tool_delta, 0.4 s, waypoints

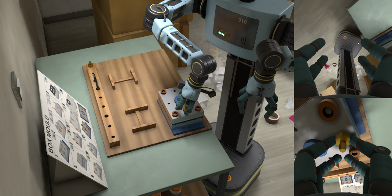R 106 926 935, -30 95 5, -16 0 -99, 19, tips 19 -18 131, 19 17 131, -19 10 128, -19 -10 128. L 330 791 782, 0 100 1, -94 0 34, 61, tips 19 39 131, 19 -39 131, -19 -38 131, -19 38 131. Base. Camera 1037, -2 68 73, 100 4 0

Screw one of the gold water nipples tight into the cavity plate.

R507486497536500614485t500511496i500485495m500493497r500508497 L500500500500500500501r500500500 B500500500
